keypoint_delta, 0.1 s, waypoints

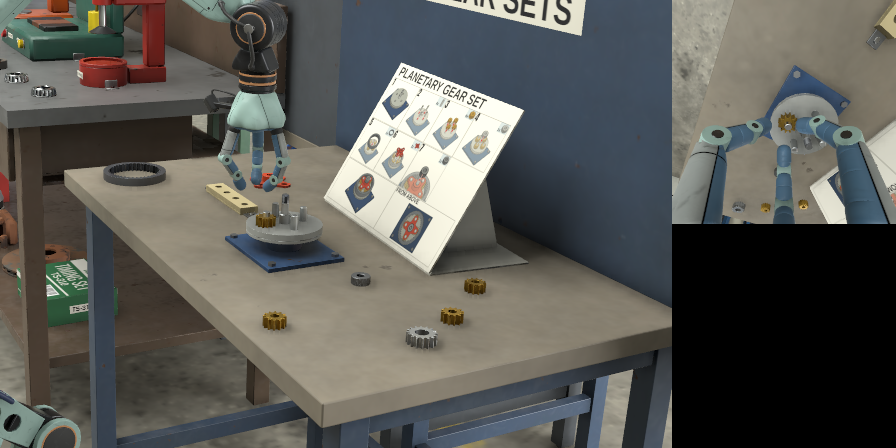R -107 494 1689, 0 100 0, 87 0 50, 33, tips 0 -25 146, 21 12 146, -21 12 146. Base. Camera 619, 2 32 95, 100 -5 0

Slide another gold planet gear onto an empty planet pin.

R501501500503499502496500497t500501500i499499500m501499500 B501492495
